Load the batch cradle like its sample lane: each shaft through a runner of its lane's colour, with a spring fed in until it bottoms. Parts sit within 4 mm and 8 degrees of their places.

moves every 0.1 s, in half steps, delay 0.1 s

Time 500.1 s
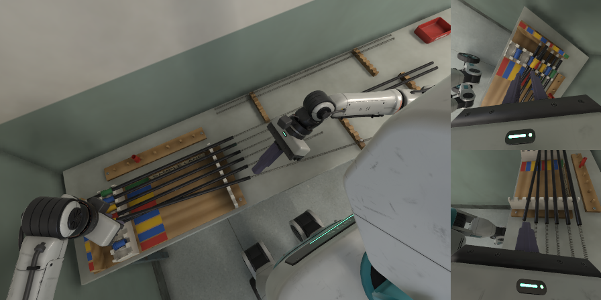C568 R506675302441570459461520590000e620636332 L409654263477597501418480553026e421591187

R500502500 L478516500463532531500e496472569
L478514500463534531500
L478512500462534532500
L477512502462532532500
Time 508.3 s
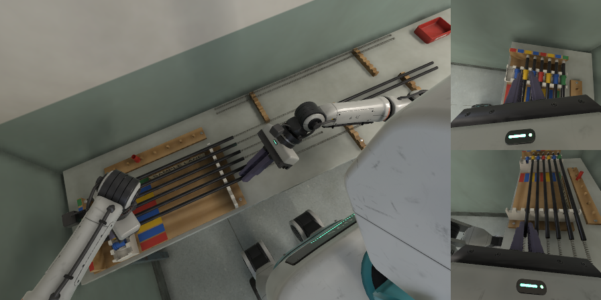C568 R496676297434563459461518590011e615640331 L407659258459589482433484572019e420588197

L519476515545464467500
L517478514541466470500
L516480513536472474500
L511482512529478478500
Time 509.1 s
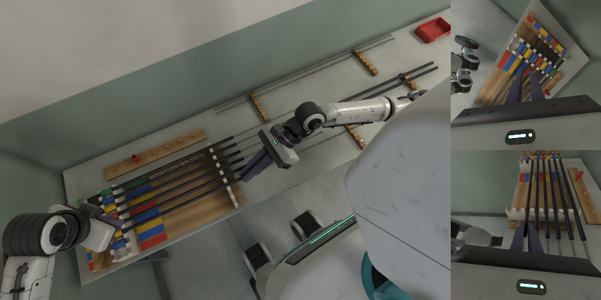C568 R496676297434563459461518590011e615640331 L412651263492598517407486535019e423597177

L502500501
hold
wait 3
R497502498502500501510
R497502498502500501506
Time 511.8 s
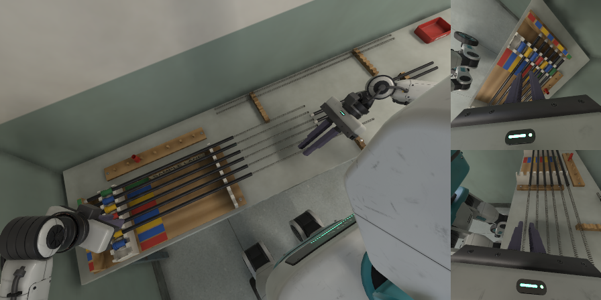C568 R546677319434563459461517590017e657619314 L412651263492598518407486534019e423598177

hold
hold
R500500500500500500483
hold
hold
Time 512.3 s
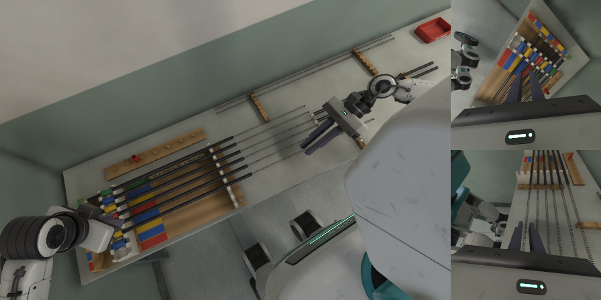C568 R546677319434563459461517590009e657619314 L412651263492598518407486534019e423598177

hold
hold
hold
R489500495
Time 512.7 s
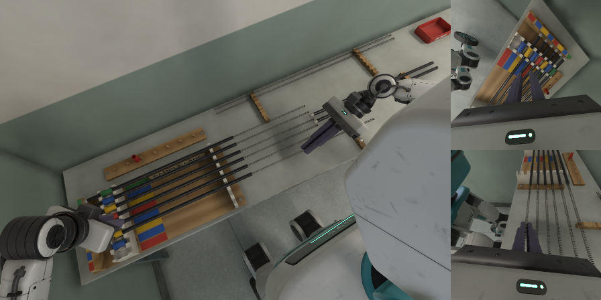C568 R546677319434563459461517590006e657619314 L412651263492598518407486534019e423598177

R468500486
R443500477
R421500467e451538535
R407500460
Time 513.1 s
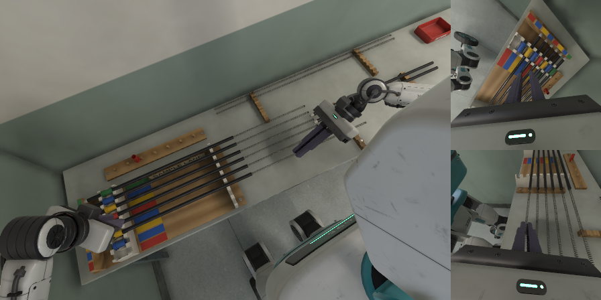C568 R534677314434563459461517590006e650626319 L412652263492598518407486534019e423598177

R403498458
R409498460
R419498466
R438500474
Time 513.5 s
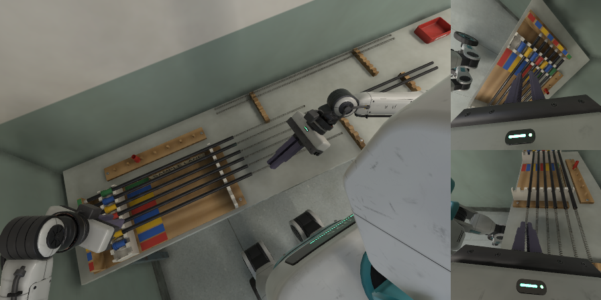C568 R514677305435564459461517590006e633635327 L412651263492598518407486534019e423598177

R459500483
R476500489
R481500492
R487500494
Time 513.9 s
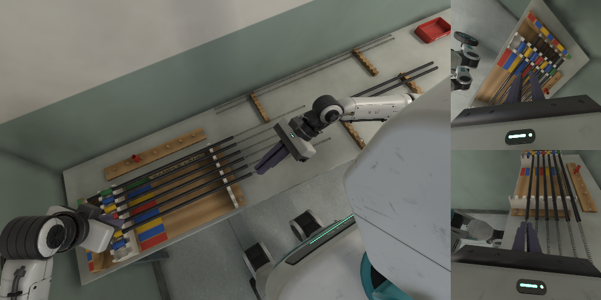C568 R507677302434563459461517590006e627638329 L412651263492598518407486534019e423598177

hold
R500500500
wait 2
R496500499
R494500498
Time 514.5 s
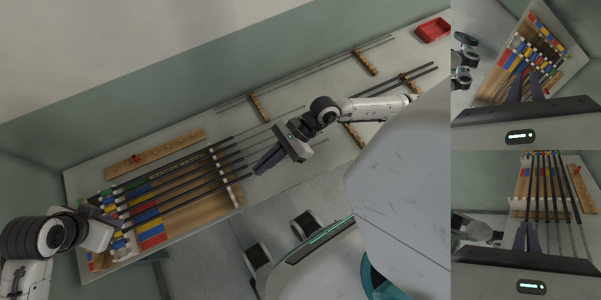C568 R506677302434563459461517590006e626638329 L412651263492598518407486534019e423598177

hold
R498500499
hold
hold
R498500499500500500511
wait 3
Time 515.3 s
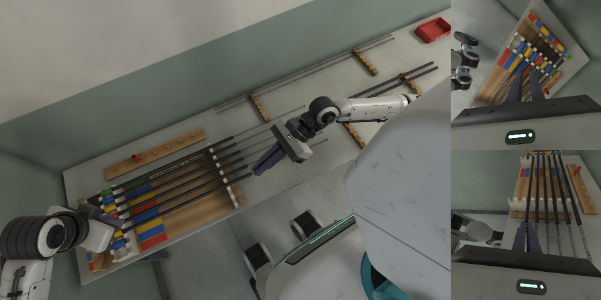C568 R506676302434563459461517590009e625638329 L412651263492598518407486534019e423598177

hold
hold
R507490504
R516472513
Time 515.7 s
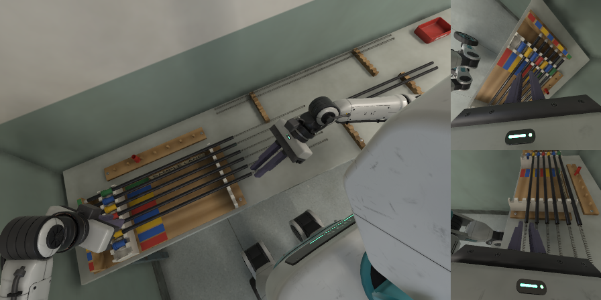C568 R506676302434563459461517590017e626638329 L412652263492598518407486534019e423598177

R534462525
R557460537503500502500
R578470549507500504500
R599488558509500504500
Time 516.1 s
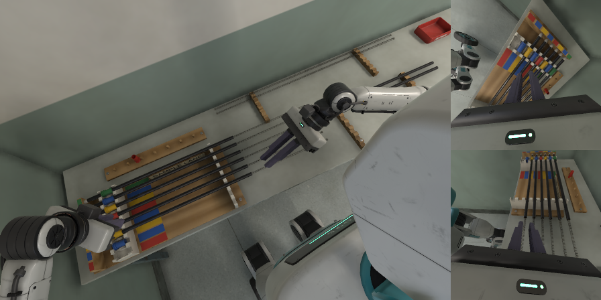C568 R518668310433563461461514591017e638631326 L412652263492598518407487534019e423598177

R609496564511500505500
R610498565511498505500
R609500567511498505500
R610500565511500505500
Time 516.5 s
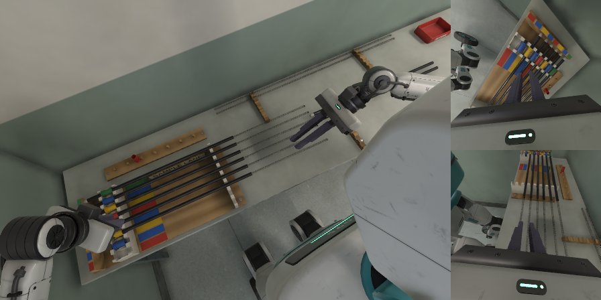C568 R543667324431564467460504592017e657618315 L412652263492598518407487534019e423598177

R610500565511500505500
R610500565512498503500
R609504567514498504500
R610508565513500506500
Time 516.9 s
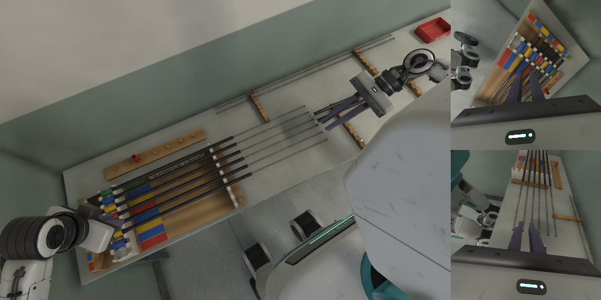C568 R568667339428564473460494592017e666604305 L412652263492598518407487534019e423598177

R609512564511500505500
R608518566511498502500
R608522566511498502500
R608526566511500505500
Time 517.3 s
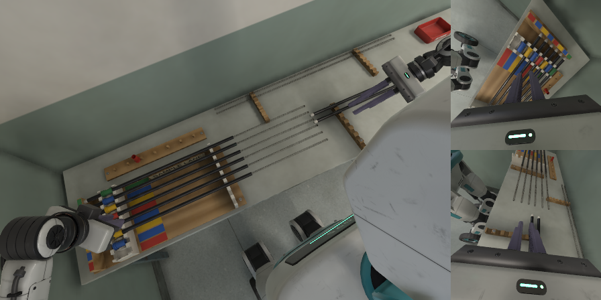C568 R592670354426563478461485591017e667601303 L412652263492598518407487534019e423598177

R604526564511500505500
R603528562511500502500
R591526558509500501500
R574522548508498503500
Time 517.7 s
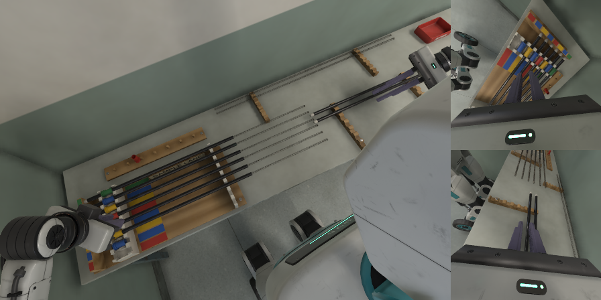C568 R615676368423562483462477589017e664609308 L412651263492598518407486534019e423598177

R554516535506498502500
R533512522503500499500
R516508513
hold
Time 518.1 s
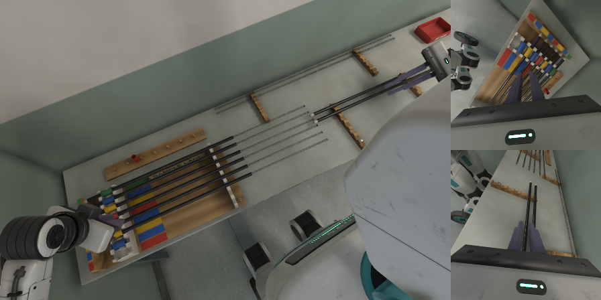C568 R624678373423561485462473588017e659617313 L412651263492598518407486534019e423598177

hold
hold
hold
hold
R494512506e492500509
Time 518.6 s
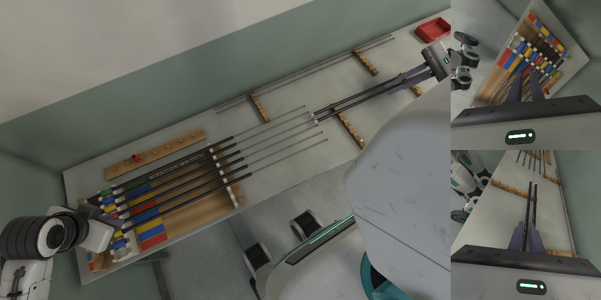C568 R624678373423562485461474588017e659617313 L412651263492598518407486534019e423598177

R487524508
R489528510502498501500
R493530507
R496524507
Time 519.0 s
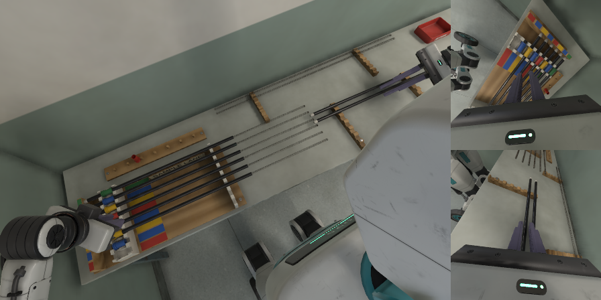C568 R622683375423562485461473588017e655620316 L412652263492598518407486534019e423598177

R498518503
R499510502
hold
hold
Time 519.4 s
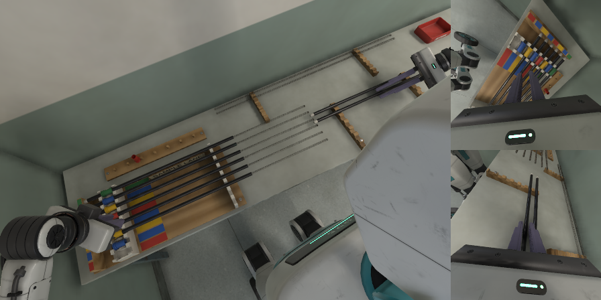C568 R621686376423562485461473588017e654622317 L412652263492598518407486534019e423598177

hold
R502500501500500500483
hold
hold
hold
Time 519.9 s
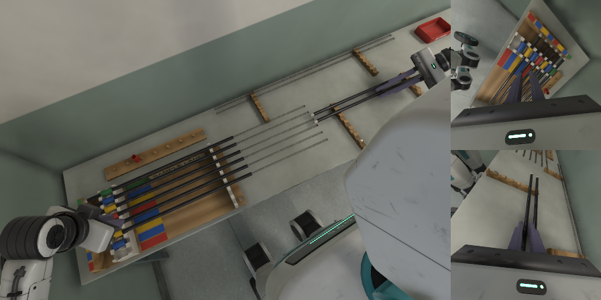C568 R621686376423562485461473588017e653622317 L412651263492598518407486534019e423598177

hold
hold
R500488500
R500466500
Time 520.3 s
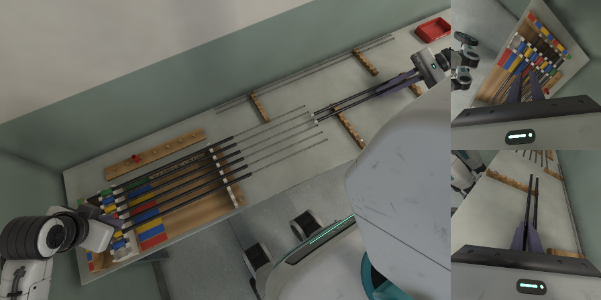C568 R621686376423562485461473588011e654622317 L412651263492598518407486534019e423598177

R497442498
R493426493498500499500
R476432475492500497500
R450456445486500496500
